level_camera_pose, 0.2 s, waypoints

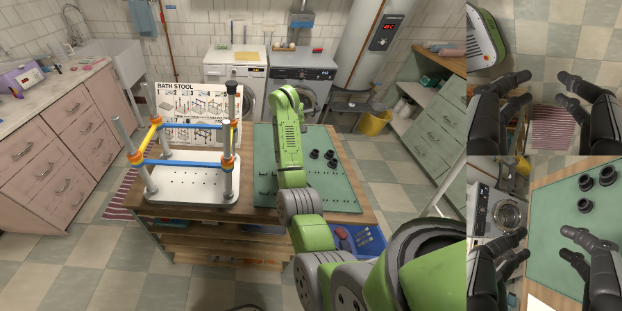R 276 471 651, 50 68 53, 3 60 -80, 44, tips 18 -30 147, 18 30 147, -18 30 146, -18 -29 147. L -598 654 -91, 0 100 0, -100 0 2, 34, tips 18 25 146, 18 -25 146, -18 -25 147, -18 25 147. Base. Head -13 46. Camera 674, 0 72 70, 100 0 0
R569618413550568553503560420044t500500500i500500500m500500500r500500500 L350664227500600500400500502034t500500500i500500500m500500500r500500500 B500500500 E500500

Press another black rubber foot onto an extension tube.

R579627411570555546525542413044r500499500 L350664227500600500400500502035
